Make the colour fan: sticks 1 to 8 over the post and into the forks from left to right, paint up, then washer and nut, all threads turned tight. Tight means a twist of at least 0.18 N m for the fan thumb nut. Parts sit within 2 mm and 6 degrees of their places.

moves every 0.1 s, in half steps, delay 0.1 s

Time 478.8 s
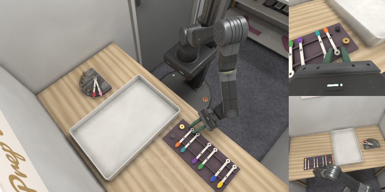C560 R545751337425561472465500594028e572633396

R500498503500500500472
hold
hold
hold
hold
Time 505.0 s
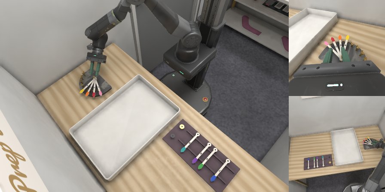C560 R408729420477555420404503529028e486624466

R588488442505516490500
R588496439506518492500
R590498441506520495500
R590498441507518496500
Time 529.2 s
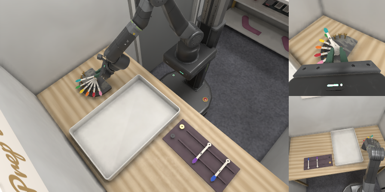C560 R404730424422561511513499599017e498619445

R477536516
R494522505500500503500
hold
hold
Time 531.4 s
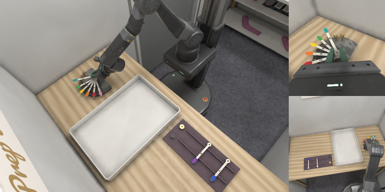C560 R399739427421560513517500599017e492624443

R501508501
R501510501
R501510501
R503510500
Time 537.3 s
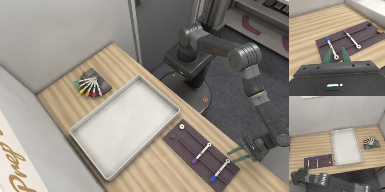C560 R585742295421555472466499594028e592660382

R500526500
hold
hold
hold
hold
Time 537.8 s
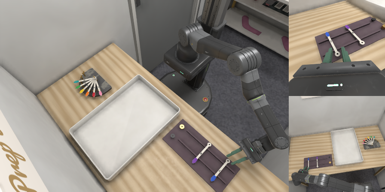C560 R585745294422555471465500594028e593662381

hold
R497498503
R496498504
hold
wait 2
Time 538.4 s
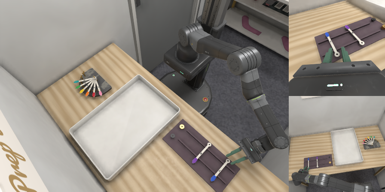C560 R585745295422555471465500594028e592661382

R500498503
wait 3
R499512501
R497526500
R496526498
R497518500
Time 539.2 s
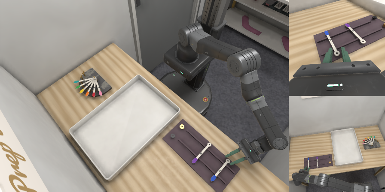C560 R584749294422555471465500594028e593664380

R499508501
hold
hold
R500498503499500499472
hold
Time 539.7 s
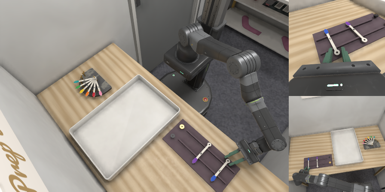C560 R584751294422555471465500594028e593665380

hold
hold
hold
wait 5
R497466503
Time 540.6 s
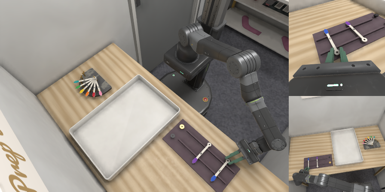C560 R584751294422555471465500594018e593665380

R490434507503500500500
R471416522506502503500
R449418537508502506500
R429432550511504506500
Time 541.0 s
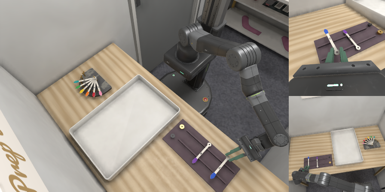C560 R579735298421555473466496594018e588652385

R417452561513504505500
R410470565513504505500
R409480566513504505500
R406490566511506503500
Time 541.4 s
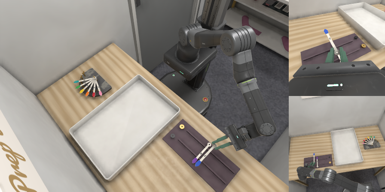C560 R560728312418554480468487594018e579638392

R407496568510506505500
R407498568508506503500
R407498568508508500500
R407498568508508500500
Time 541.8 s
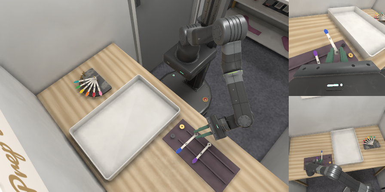C560 R540728326417554487473480594018e569630398

R407498568508508500500
R407498568506510500500
R407498568504512499500
R407498568504512499500
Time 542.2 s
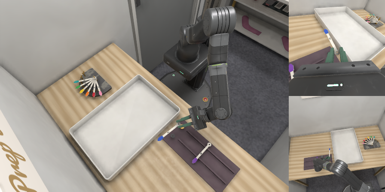C560 R520728340416555496479475595018e558624403

R407498568501512499500
R409498569501514499500
R410498568501514499500
R409498566500516497500
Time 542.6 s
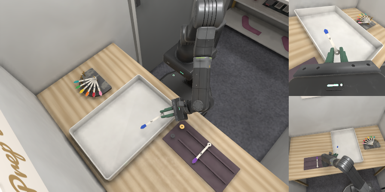C560 R500728354417556505488474596018e548620409

R407498568499516499500
R409498569497516500500
R410498568496518498500
R410498568496518498500
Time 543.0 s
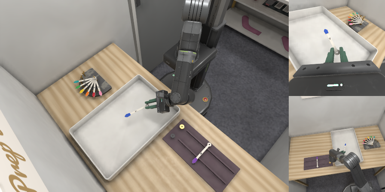C560 R480728369419557514500476597018e537617415

R409498569496518498500
R410498568494518500500
R410498568493518501500
R410498568493518501500
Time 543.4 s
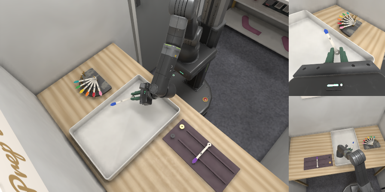C560 R460728383422558522513480597018e526616421

R410498568493518501500
R410498568493518504500
R410498568493518504500
R412496566493516504500
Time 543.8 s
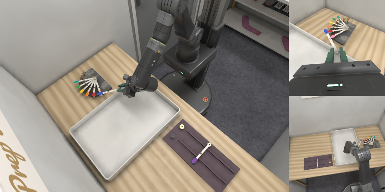C560 R440728398425559530526486595018e516617427

R412498566491516505500
R412498566491516505500
R410498568491516505500
R410498568493516507500
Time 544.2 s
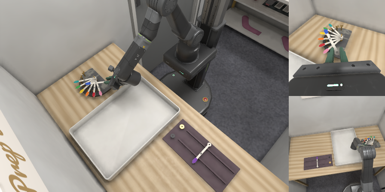C560 R420728412427558535538493592018e506619433

R412502566494516508500
R419512560494514508500
R432524553496512507500
R455532537497508506500
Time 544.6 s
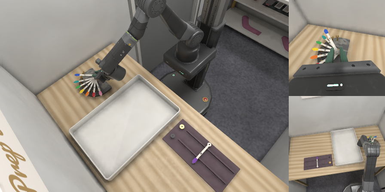C560 R403731425428556541548498588018e494625437

R477534519498504504500
R494522505
R501508501
hold
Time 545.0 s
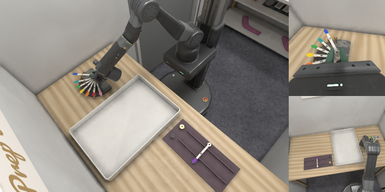C560 R399736428428555542550500587018e490628436

hold
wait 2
R504498499
hold
hold
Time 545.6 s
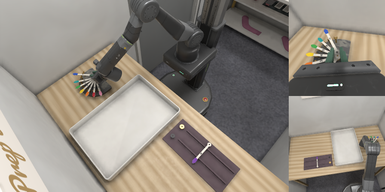C560 R400736428428555542550500587018e490628436

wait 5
R501498499
R501500499
R503506500
R503510500
R503510500
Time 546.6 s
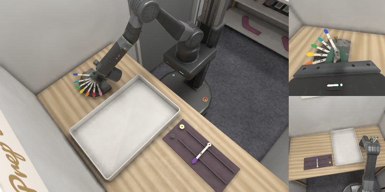C560 R400737427428555542550500587018e490629435

R501510501
R501510501
R501510501
R503510500
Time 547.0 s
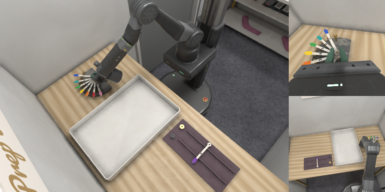C560 R400739427428555542550500587018e488631434

R503510500
R503508500
hold
hold
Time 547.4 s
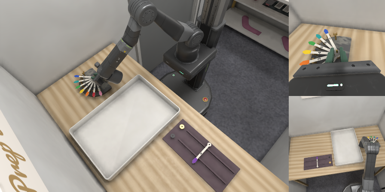C560 R400742427428555542550500587018e488632434

hold
R501498501500502500510
hold
hold
hold
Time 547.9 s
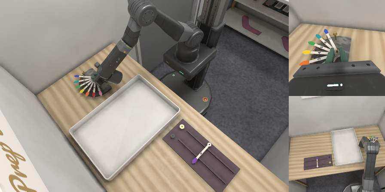C560 R400742428428555542550500586018e487632434

hold
hold
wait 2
R504468499
R509438495500498500500
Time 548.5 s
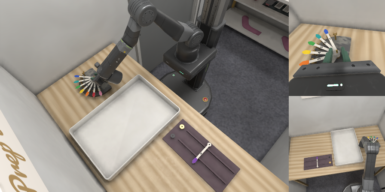C560 R400740427428555542551500586028e489631434

R535428478500492497500
R564442460503486494500
R582462445504480493500
R590482441504476493500
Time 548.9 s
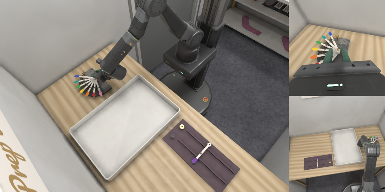C560 R411727419426557536542497591028e501620436

R593494438504474493500
R593498438504474493500
R593500438503474494500
R594500439503472494500
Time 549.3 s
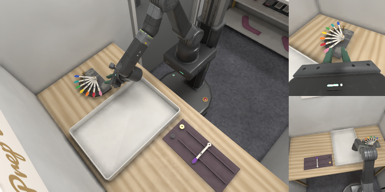C560 R431727406423559523523492597028e513615434

R595500438503472494500
R594498439503470494500
R593500438502470496500
R594500437502470496500
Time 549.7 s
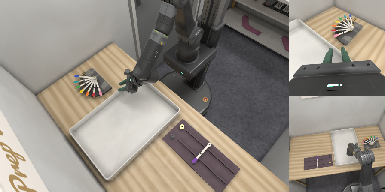C560 R451727392422562507501490599028e525611432

R595500438502470496500
R594498439500468497500
R594500439500468497500
R595500438501468499500
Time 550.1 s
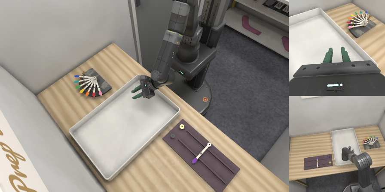C560 R472727378423563490478489597028e534609431

R595498438499468499500
R595498438499468499500
R595500438499470499500
R595500435499470499500
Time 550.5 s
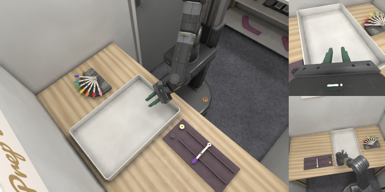C560 R492727364428564472456489589028e543609429

R594500437497470497500
R595500438496470498500
R595498438496470498500
R595498438496472498500
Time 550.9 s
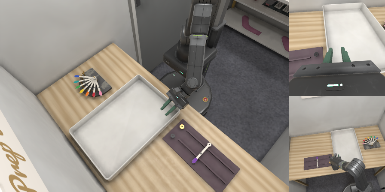C560 R513727350436563456437491577028e551609426

R595498438496472498500
R595498438494474497500
R595500438494474497500
R595500438494474497500
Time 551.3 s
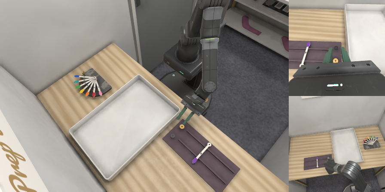C560 R534727336447562443423494564028e558611422

R595504438493476498500
R595510441493478498500
R592522441493478498500
R587532446493480498500
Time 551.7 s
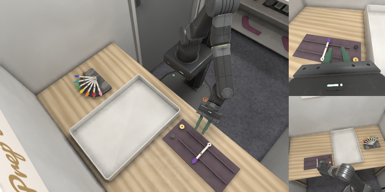C560 R555730323458560432414497550028e566616415

R571550456494486497500
R552562468494490497500
R527560482
R511546495
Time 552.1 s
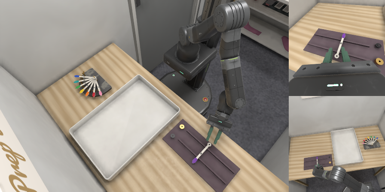C560 R566742315464558427410500544028e574625404

R503524500500498500500
R500508503
hold
hold
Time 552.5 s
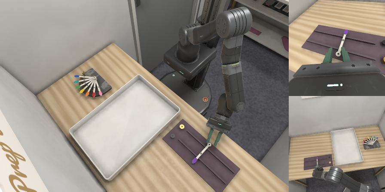C560 R567745315465558427410500543028e575628402

hold
hold
hold
R497498503
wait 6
R497514500
R494526500
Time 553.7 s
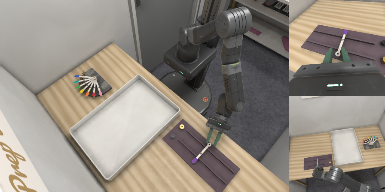C560 R566745315465558427410500543028e575628401

R497526500
R497518500
hold
hold
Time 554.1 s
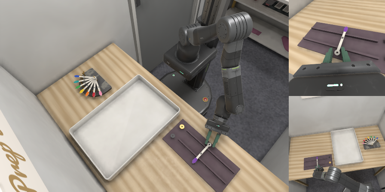C560 R566751315465558427410500543028e576631398

hold
R500498503499500499472
hold
hold
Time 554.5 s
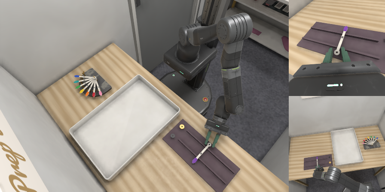C560 R566751315465558426410500543028e576631398

hold
hold
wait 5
R497468503
R493436507501502501500
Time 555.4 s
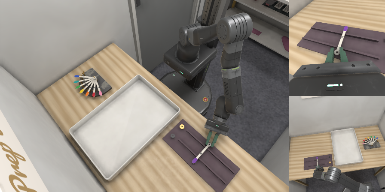C560 R566751315465558427410500543018e575630399

R474418519501504501500
R451420532504506502500
R431434546506510500500
R418452555506512500500
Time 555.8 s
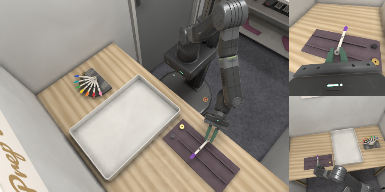C560 R558734319462559429411499546018e567618412

R410470559506514500500
R407480562507516502500
R406490563507518502500
R406494563506518500500
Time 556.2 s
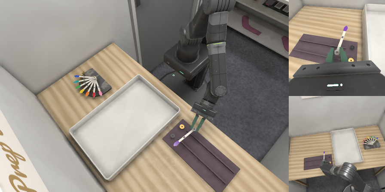C560 R539728332455562436417496555018e558611422

R406498563506518500500
R405498565504518502500
R405500565503520500500
R405498565503522500500
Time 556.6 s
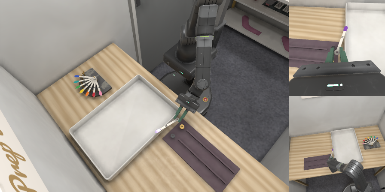C560 R519728346447564445425494565018e550609428

R406498563503522500500
R406498563503522500500
R405498565501524499500
R406500566501524499500
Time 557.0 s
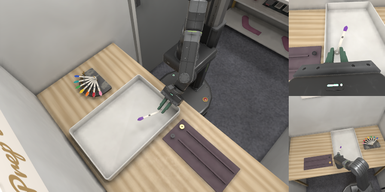C560 R498728359440566455436493577018e543607433

R407500565500524500500
R406498563500524500500
R406498563500526500500
R406498563500526503500
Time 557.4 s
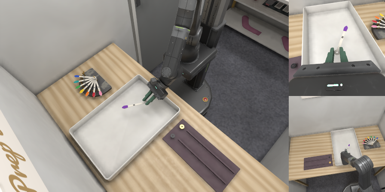C560 R478728373433567467451494587018e535607436

R407498565500524503500
R407498565499524501500
R407498565499524501500
R409498564497524503500
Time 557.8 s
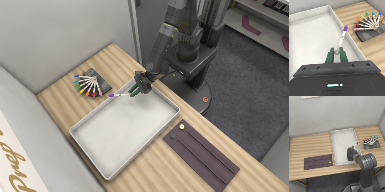C560 R458728387428566479467494594018e527608439

R409498564497522503500
R409498564497522503500
R409498564498522504500
R409498564497520506500
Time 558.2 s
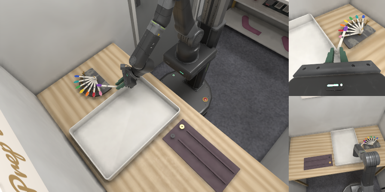C560 R438728401424565490483496599018e517610442

R409498564497520506500
R409498564497520506500
R410500562497518506500
R412502561497516506500
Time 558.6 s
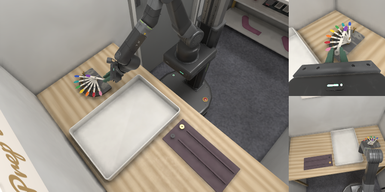C560 R417728414421562500498498600018e507614445

R419512557497516506500
R431522549498514507500
R455532531498508507500
R480534516498504504500
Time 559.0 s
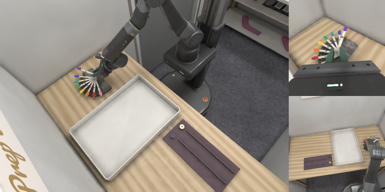C560 R400732426419559507509500600018e496621445

R497522506
hold
hold
hold
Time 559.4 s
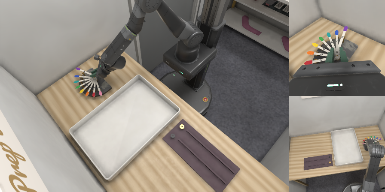C560 R399736427419558508510500600018e494622444

R501498499
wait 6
R503498500
R506498500
hold
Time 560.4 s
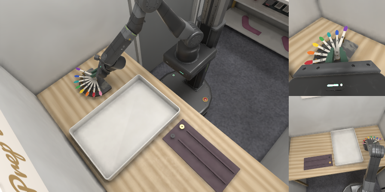C560 R399736427419558508510500600018e494622444

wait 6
R501498499
R501502499
R503506500
R503508500
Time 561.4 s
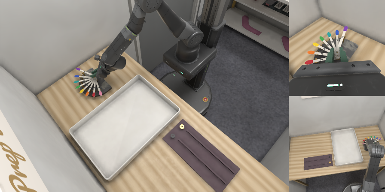C560 R399737427419558508510500600018e493623444

R503510500
R503510500
R501510501
R501510501
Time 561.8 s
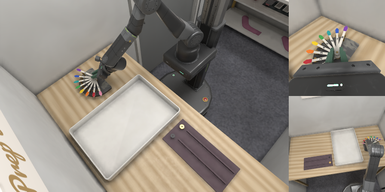C560 R399739427419558508510500600018e492624442

R503510500
R503506500
hold
hold
